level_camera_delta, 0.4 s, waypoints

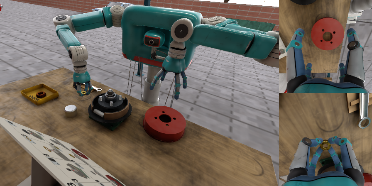R -262 426 647, 0 100 1, 99 0 -13, 23, tips 0 -18 123, 18 0 122, 0 18 123, -18 0 122. L 145 268 501, 0 100 1, -22 -1 97, 126, tips 0 73 123, 72 0 123, 0 -72 123, -73 0 123. Base. Camera 488, 5 53 85, 100 -9 0

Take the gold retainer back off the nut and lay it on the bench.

R499549500500500500485t500506498i492500497m500491497r508500497 L500500500t500500500i500500501m500500501r500500501 B500500500
